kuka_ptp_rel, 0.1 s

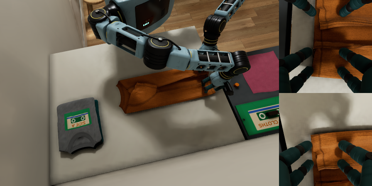R joints 98 -10 -110 48 -70 84 -11, 525 55 31, -3 -7 -100, -41 -91 7, 42, tips 18 -29 131, 19 29 131, -19 29 131, -19 -29 131. L joints 103 54 -111 133 -112 60 -28, 425 105 34, 37 -24 -90, -41 -91 7, 42, tips 18 29 131, 19 -29 131, -19 -29 131, -19 29 131. Torso joints 559. Base. Camera 569 -390 754, -30 18 -93, 60 80 -4

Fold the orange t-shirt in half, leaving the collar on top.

R: PTP_REL {A1 -0.29, A2 -0.08, A3 -0.14, A4 -0.07, A5 -0.12, A6 -0.25, A7 0.03}
R: GRIP(42.2)
L: PTP_REL {A1 -0.34, A2 0.14, A3 -0.25, A4 -0.03, A5 -0.53, A6 -0.24, A7 0.00}
L: GRIP(42.6)
